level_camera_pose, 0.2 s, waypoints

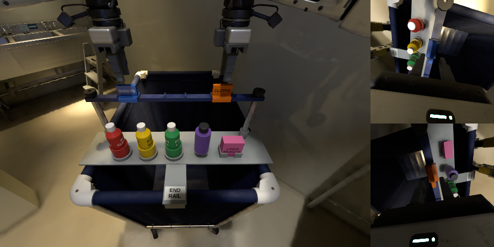R 119 181 418, 0 100 0, 1 0 -100, 36. L -183 180 415, 0 100 0, 0 0 100, 36. Base. Head 0 42. Camera 486, 0 67 74, 100 0 0
R530545355500600500501500400036 L454545354500600500500500600036 B500500500 E500500

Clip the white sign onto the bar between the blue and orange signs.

L454545354500600501500499600036 B500500496
